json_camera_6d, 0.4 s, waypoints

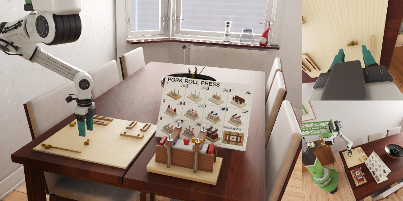R -287 133 1455, -1 94 34, -33 31 -89, 56. Base. Camera 694, 2 -94 -33
{"arm": {"position": [-0.287, 0.133, 1.455], "rotation": [0.944, 0.122, -0.306, -0.329, 0.313, -0.891], "gripper": 0.056}, "base": [0.000, 0.000, 0.000]}

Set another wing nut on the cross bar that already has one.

{"arm": {"position": [-0.288, 0.180, 1.472], "rotation": [0.947, 0.121, -0.298, -0.321, 0.314, -0.893], "gripper": 0.056}, "base": [0.000, 0.000, 0.000]}
